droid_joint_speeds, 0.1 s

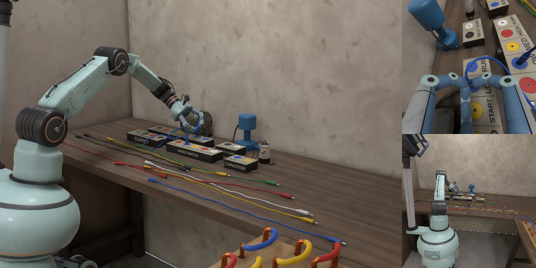R joints -12 46 64 -56 74 -104, 628 -61 63, 11 -77 -63, -73 37 -58, 6, tips 0 -10 131, 10 9 133, -9 -3 130. Torso joints 134. Base. Camera -760 -1315 560, 72 64 -26, 66 -75 -1

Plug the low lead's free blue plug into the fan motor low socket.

[0.00, -0.01, 0.01, 0.00, 0.00, 0.00, 1.00, 0.000, 0.000, 0.000, 0.000, 0.000, 0.000, 0.000, 0.000, 0.000, 0.000, 0.000, 0.000, 0.00]
